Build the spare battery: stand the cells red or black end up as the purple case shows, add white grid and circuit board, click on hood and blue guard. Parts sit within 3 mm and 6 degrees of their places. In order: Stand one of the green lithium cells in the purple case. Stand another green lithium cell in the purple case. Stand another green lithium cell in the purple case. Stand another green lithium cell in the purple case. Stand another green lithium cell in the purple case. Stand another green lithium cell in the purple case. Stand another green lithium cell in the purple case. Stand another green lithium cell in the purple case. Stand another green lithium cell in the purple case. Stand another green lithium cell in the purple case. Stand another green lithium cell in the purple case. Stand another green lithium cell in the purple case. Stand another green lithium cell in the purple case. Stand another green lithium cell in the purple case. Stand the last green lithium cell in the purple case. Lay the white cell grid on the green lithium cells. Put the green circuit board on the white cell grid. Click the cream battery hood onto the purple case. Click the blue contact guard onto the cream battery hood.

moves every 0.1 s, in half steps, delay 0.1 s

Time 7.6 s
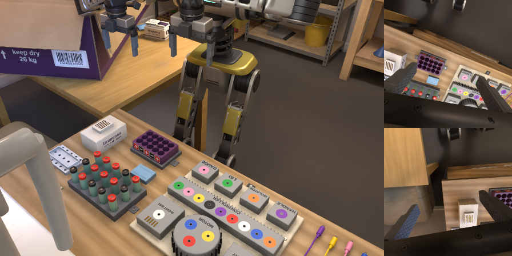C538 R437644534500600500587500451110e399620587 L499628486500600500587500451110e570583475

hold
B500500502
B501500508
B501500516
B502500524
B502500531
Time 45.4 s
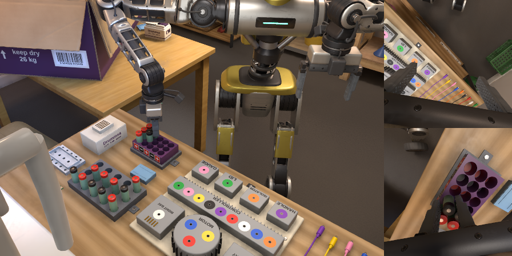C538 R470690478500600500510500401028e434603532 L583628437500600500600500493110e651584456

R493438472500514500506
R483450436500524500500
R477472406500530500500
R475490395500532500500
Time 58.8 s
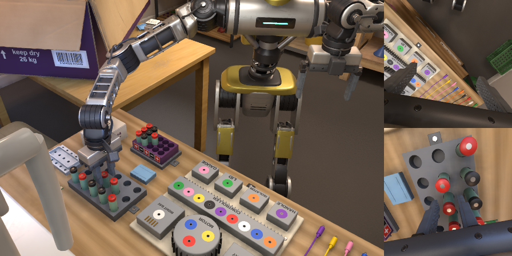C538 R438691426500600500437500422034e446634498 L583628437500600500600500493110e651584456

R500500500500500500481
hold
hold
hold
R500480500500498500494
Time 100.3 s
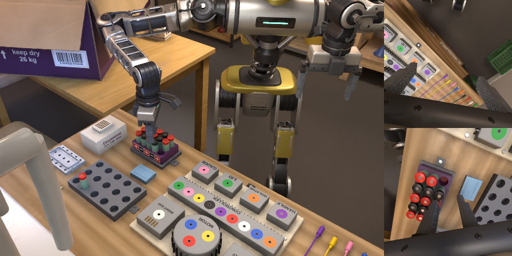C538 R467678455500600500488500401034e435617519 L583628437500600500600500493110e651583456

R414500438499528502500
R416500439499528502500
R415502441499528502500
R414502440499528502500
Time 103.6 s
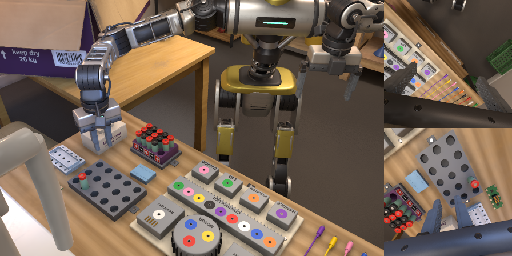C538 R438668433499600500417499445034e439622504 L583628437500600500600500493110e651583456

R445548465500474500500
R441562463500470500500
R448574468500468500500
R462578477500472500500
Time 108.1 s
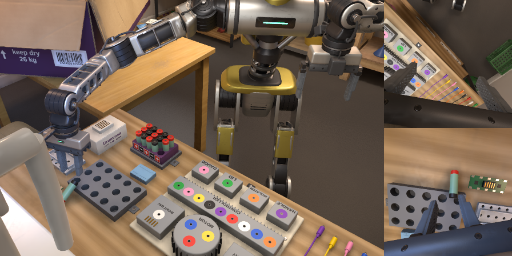C538 R416682422494599489406498534038e444627496 L583628437500600500600500493110e651583456

R476534489493536502500
R484538492496528500500
R491538497497520501500
R496524499499512502500
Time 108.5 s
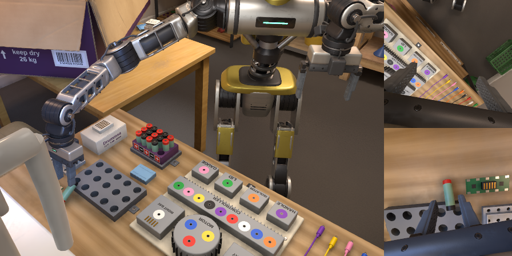C538 R411690420491599487416500555038e446629493 L583628437500600500600500493110e651583456

R497508501500504500500
hold
hold
R501518498503498499497
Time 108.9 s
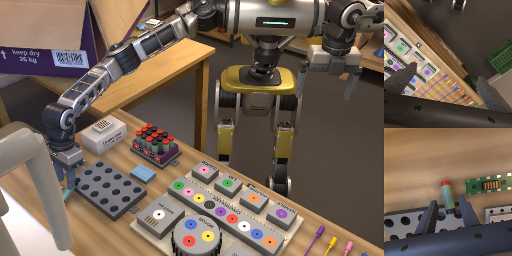C538 R411692420491599487418500558038e447630492 L583628437500600500600500493110e651583456

R499536497503498497497
R501540498
R500532500
R500518500502500501500
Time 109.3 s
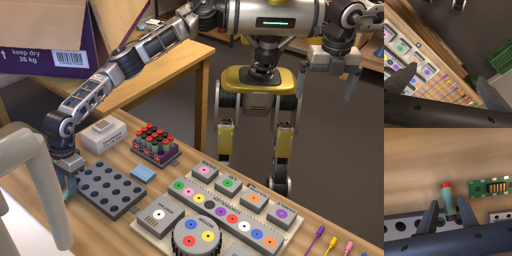C538 R411698420492599488418500557035e450632488 L583628437500600500600500493110e651583456

hold
hold
hold
R499498502500500500478
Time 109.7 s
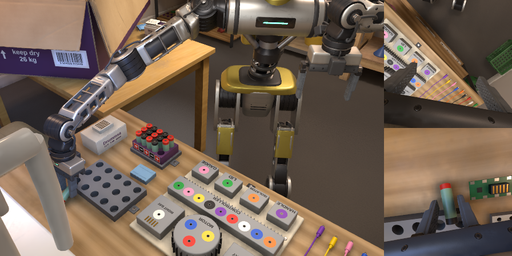C538 R411700420492599489418500557035e451632487 L583628437500600500600500493110e651583456

hold
R500500500
hold
R500490500
R501470498498498499491
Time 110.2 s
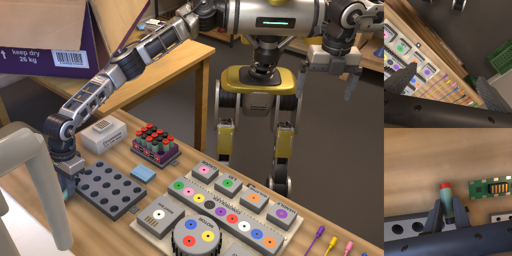C538 R411700420492599489418500557020e451632487 L583628437500600500600500493110e651583456

R501458498494488500500
R501464498490476498500
R503474499490468498500
R505478498488464498500
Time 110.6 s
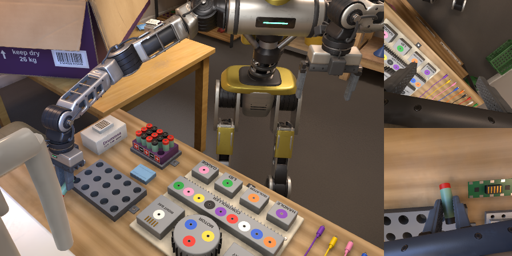C538 R411693420494599485413502549020e448631492 L583628437500600500600500493110e651583456

R509478499488464498500
R512480502488464498500
R516482502486464497500
R518484503487464495500
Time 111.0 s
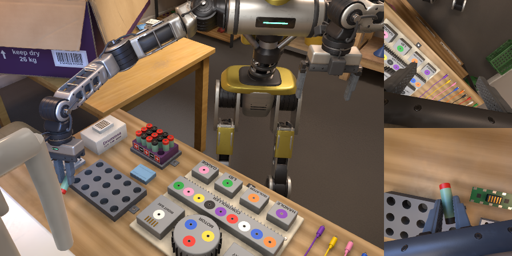C538 R413688420500597475403506524020e444630498 L583628437500600500600500493110e651583456

R521488506489464496500
R523492507488464498500
R523496507488466498500
R525498507488466498500
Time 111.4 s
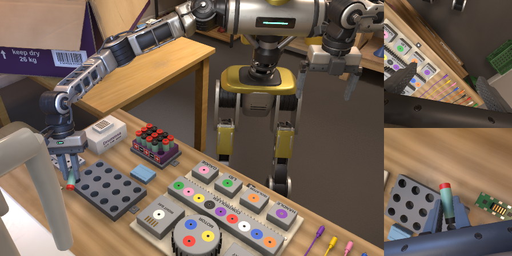C538 R417686421510594468401510497020e442629504 L583628437500600500600500493110e651583456

R524498509488464498500
R524498509488464498500
R525500507488464498500
R525502507488464498500
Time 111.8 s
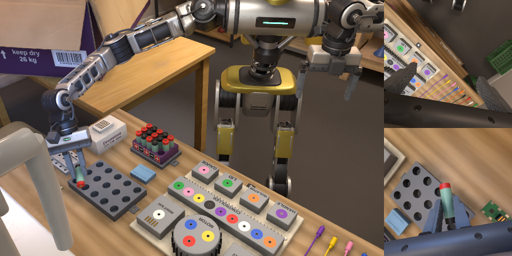C538 R422685422521591464405510470020e440630508 L583628437500600500600500493110e651583456

R522506508488464498500
R521508508488464498500
R521512508489464496500
R517514506487466495500
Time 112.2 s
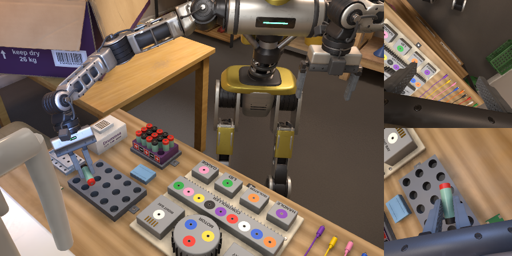C538 R427686424532587463417507445020e440631509 L583628437500600500600500493110e651583456

R511518504486466497500
R507522503487464500500
R504522501490466498500
R502528501492474499500
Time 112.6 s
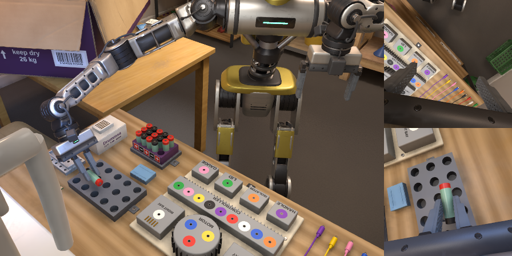C538 R430690425544583464434503425020e443634506 L583628437500600500600500493110e651583456

R502522501494484500500
R502512501
R500502500500498500500
hold
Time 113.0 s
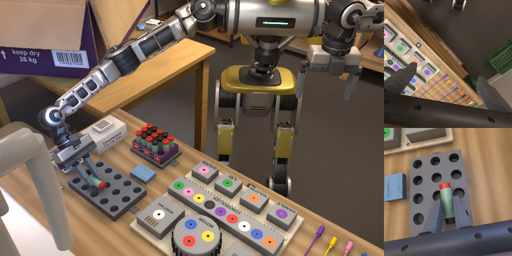C538 R430694425549581467444500417020e445636500 L583628437500600500600500493110e651583456

hold
hold
R500506500
R499514502501500503500
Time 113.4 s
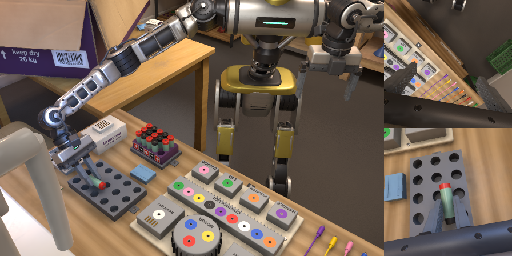C538 R430695425549581467444500417020e446636500 L583628437500600500600500493110e651583456

R500516500
R500512500
R500506500
hold
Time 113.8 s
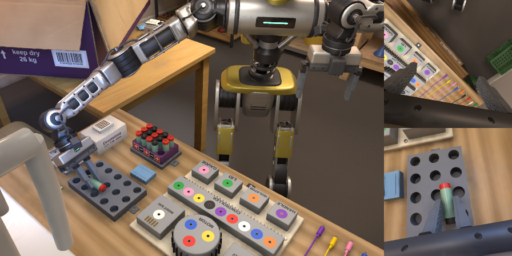C538 R430697425548582468444500417020e446636499 L583628437500600500600500493110e651583456

hold
R500504500
R500500500501500498510
hold
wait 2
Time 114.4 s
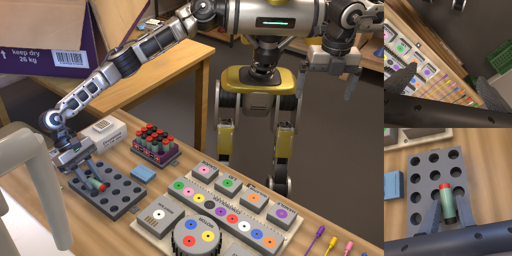C538 R430697425548581468444500417030e446636499 L583628437500600500600500493110e651584456

R500500500501500503500
R500500500508500514500
R502500501514500525500
R503500499519500529500
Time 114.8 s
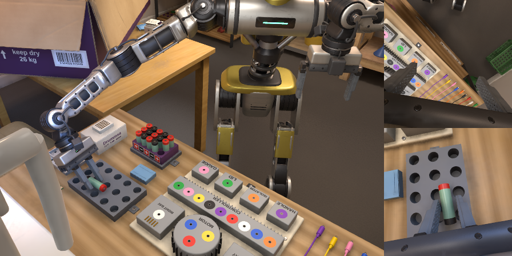C538 R430697425543586471444500417030e446636500 L583628437500600500600500493110e651583456

R501500498521500529500
R501500498520500531500
R502500501520500531500
R502500501521500529500
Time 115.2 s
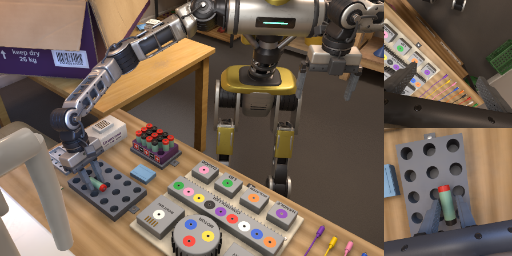C538 R431697425522596485444500417030e445634500 L583628437500600500600500493110e651583456

R501500498521500529500
R501500496520500531500
R503500499520500531500
R503500499520500531500
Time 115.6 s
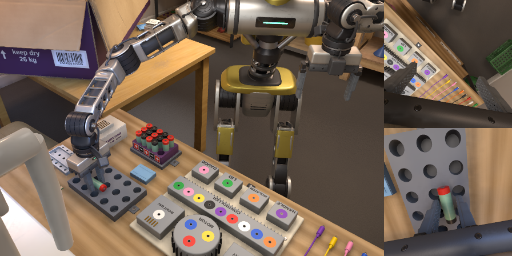C538 R431697425500600500444500417030e447632495 L583628437500600500600500493110e651583456

R501500498521500529500
R501500498521500529500
R500500500520500531500
R502500501519500530500
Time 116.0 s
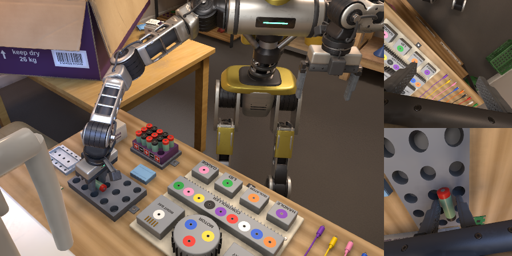C538 R431697424478596515444500417030e451632488 L583628437500600500600500493110e651583456

R503500499519500530500
R501500498521500529500
R501500498521500529500
R503498499520500531500
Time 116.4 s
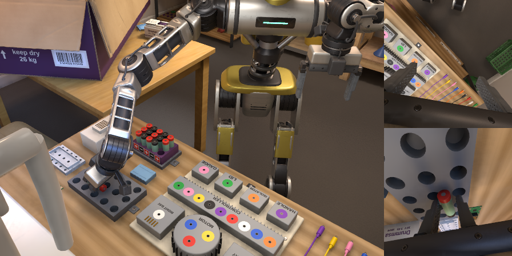C538 R431697424458586529444500417030e458633480 L583628437500600500600500493110e651583456

R503498499519500529500
R503498499513500518500
hold
hold
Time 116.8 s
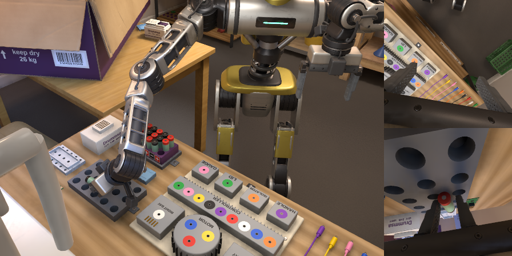C538 R432696424445574538444500417030e467635472 L583628437500600500600500493110e651583456

R498500499
hold
hold
R504502501
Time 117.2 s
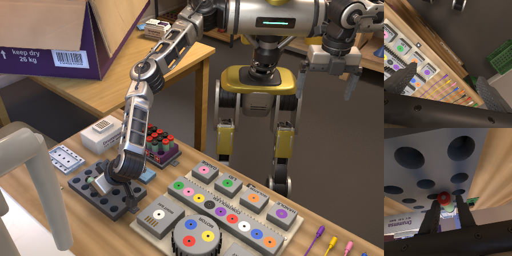C538 R432696424445574538444500417030e468634472 L583628437500600500600500493110e651583456

R504504501500500500483
hold
R502502501
hold
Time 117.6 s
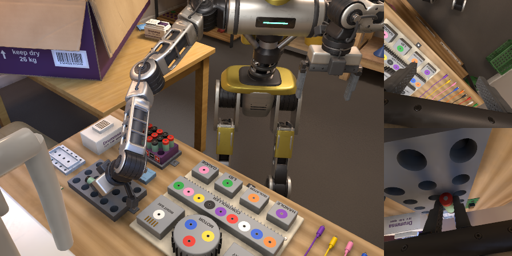C538 R432697424445574538444500417020e468635472 L583628437500600500600500493110e651583456

R500498500498500499500
R500486500495502496491
R503474499491502490500
R503474497485502482500
